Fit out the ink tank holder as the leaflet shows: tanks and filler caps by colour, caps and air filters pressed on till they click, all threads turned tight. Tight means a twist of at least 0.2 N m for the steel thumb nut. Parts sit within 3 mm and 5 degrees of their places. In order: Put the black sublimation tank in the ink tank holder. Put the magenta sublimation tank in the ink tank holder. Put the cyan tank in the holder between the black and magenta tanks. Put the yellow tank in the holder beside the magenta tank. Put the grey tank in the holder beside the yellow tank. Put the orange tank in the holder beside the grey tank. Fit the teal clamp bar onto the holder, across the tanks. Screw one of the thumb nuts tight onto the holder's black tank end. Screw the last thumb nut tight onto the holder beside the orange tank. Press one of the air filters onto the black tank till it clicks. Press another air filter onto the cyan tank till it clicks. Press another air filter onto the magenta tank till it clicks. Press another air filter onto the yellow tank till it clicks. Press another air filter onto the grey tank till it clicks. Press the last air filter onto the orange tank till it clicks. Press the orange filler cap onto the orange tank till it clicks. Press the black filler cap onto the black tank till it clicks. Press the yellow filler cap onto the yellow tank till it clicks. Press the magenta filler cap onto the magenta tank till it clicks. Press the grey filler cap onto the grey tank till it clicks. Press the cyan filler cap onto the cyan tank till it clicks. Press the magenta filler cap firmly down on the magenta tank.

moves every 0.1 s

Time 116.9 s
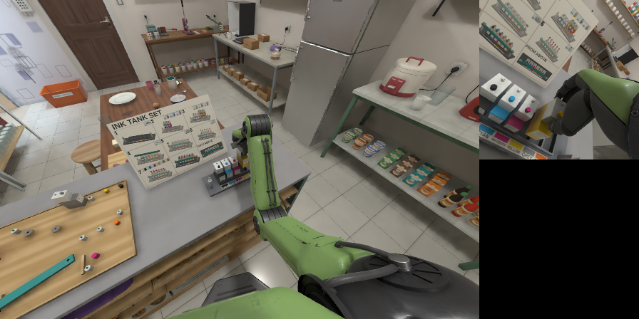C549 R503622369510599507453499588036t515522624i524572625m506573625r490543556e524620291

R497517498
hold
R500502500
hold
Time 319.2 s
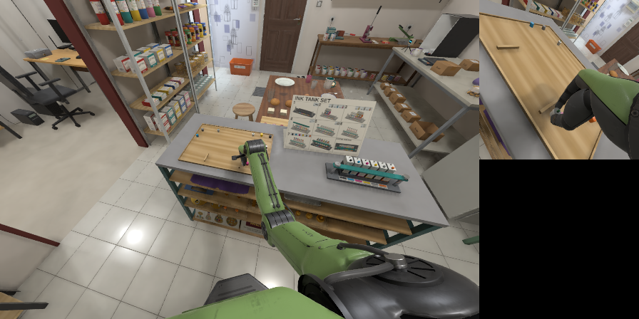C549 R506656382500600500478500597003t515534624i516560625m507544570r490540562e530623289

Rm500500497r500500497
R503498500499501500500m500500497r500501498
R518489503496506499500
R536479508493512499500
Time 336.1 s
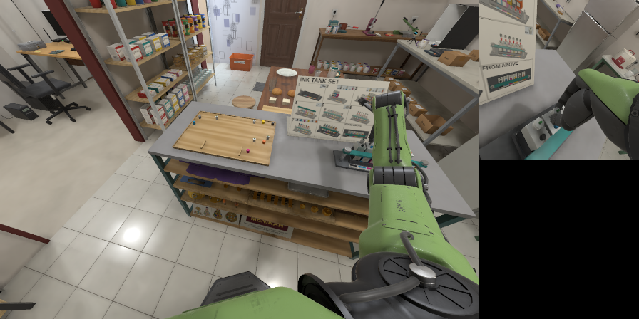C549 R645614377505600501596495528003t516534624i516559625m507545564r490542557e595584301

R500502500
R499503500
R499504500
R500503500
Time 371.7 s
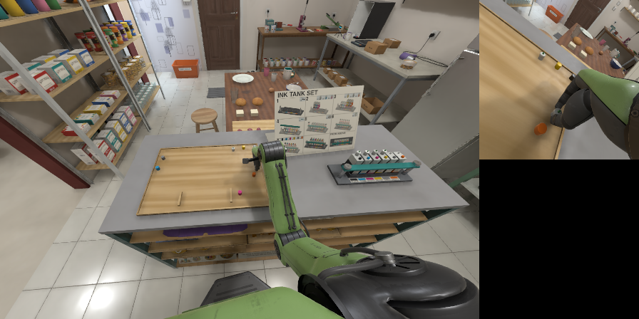C549 R520639362500600500490500600005t515532625i515560626m506543574r490540567e540630279

Ri501493498m500500497r500500497
Rt501505499
R500497500i501496499m500500497r500500497
R500485500m500500497r500500497
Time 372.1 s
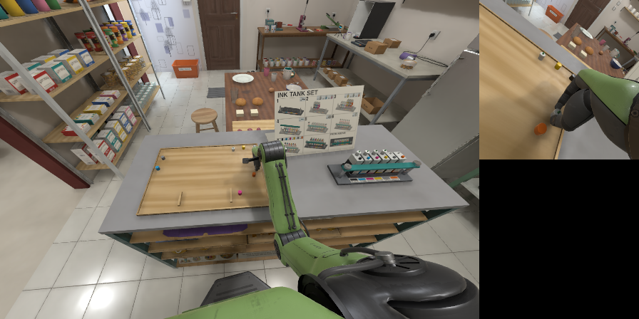C549 R520639362500600500490500600004t515532625i516558625m506544571r490540563e539630279

R500474500500501500500m500500497r500501498
R500480500
R500492500
hold
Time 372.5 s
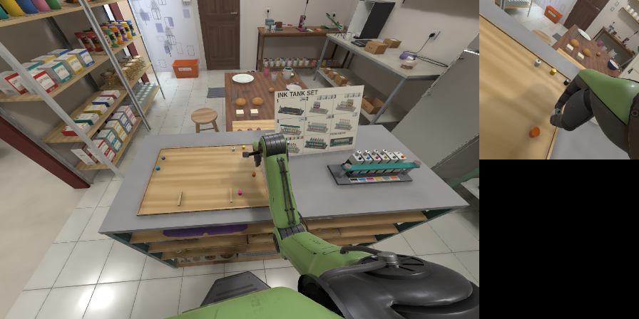C549 R520632362500600500491500600004t515532625i516559625m506544569r490541561e539628282

hold
R518491506498506498500
R537482513497513496500
R551478516497517495500
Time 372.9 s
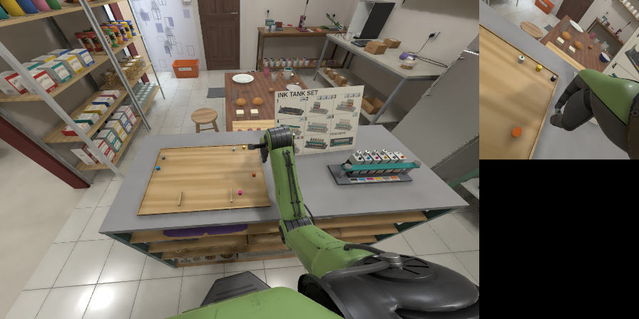C549 R527628364502600498500502600004t515532625i516559625m506544569r490541561e544626287

R557480516497518494500
R559481514497518494500
R560481513497518494500
R562482512498519494500
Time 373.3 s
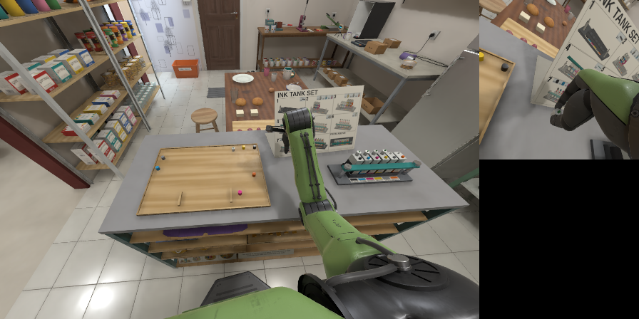C549 R555619371510599491530506595004t515532625i516559625m507544569r490541561e559617296

R563483511498520495500
R563484508499520496500
R563484507499520496500
R563484504500521497500
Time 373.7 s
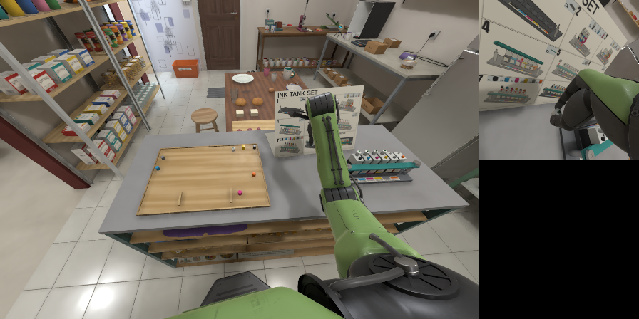C549 R581612374511598485557506582004t515532625i516559625m507544569r490541561e572606301

R564484502501522498500t501506498i500495499m500500499r500500499
R565485499501522498500t501507498r500501498
R564487497501522499500t501507498i501493498m500500498
R564489494502522499500r500501498
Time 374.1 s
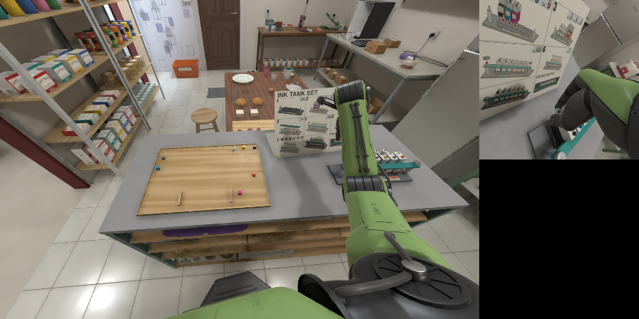C549 R608606374507598484580504559003t516533624i516559626m507544567r490542560e584595303

R564492492503522499500m500501498
R564494490504521499500
R564496488505521499500
R563498486506521499500
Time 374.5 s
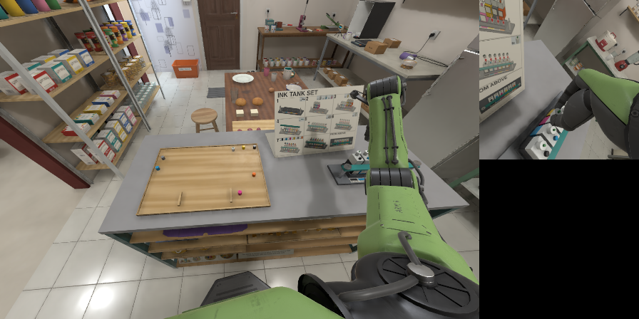C549 R635604370503599488595501532004t516533624i516559626m507545566r490542559e594585301

R561500485508522500500
R559503485509522501500
R551508486510520501500
R531517492506512500500
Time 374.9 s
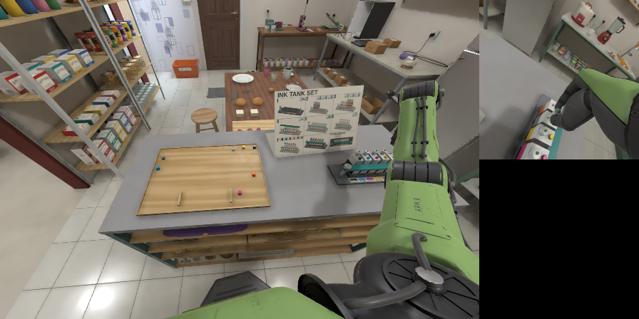C549 R658606364499600500600501502004t516533624i516559626m507545566r490542559e600577299

R510523498502505499500
R499518501
Rt500505499i500495499
R499500500500499499500t500504499m500499501r500499501
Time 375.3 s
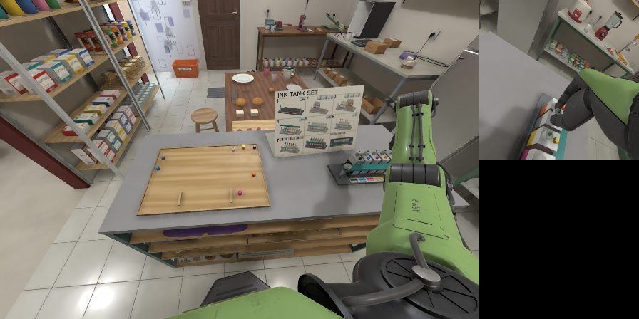C549 R659612364499600500600501500004t515533624i516559626m507545566r490542559e600578298

hold
R500500500t501505499m500499502
R499501500500500499500
R499501499500500498500t501506498i501494498
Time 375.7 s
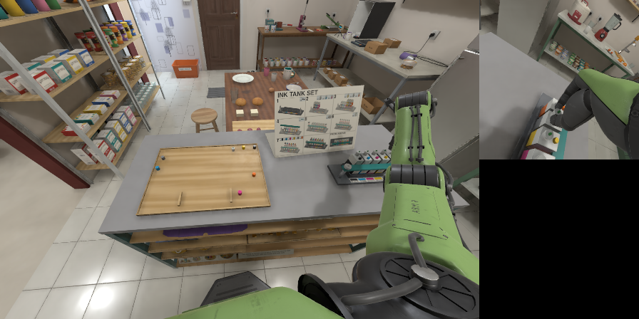C549 R659612364500600500600500501004t515532624i516559626m507544567r490541559e600579298

R499501499500500498500
R499501499500500498500m500500499
R499502498500500497500
R500502499500500497500
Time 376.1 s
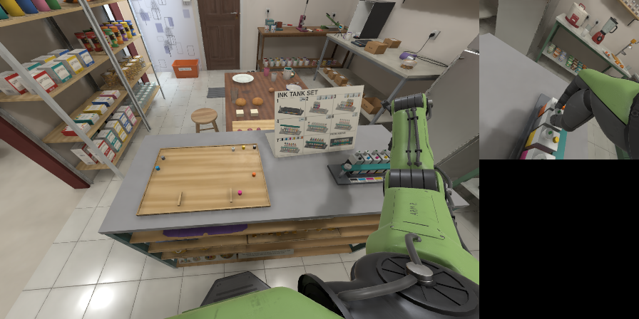C549 R658613363504600500600496501004t516532624i516559626m507544567r490541559e601581297

R500501499
R500500500
R500502500
R500503500
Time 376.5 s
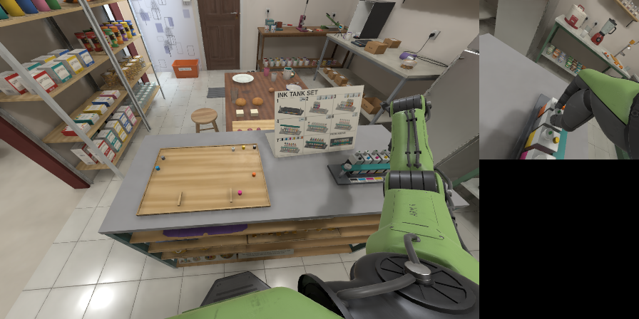C549 R659614363505600500600495501004t516532624i516559626m507544567r490541559e601582296

R499504500
R499504500
hold
hold
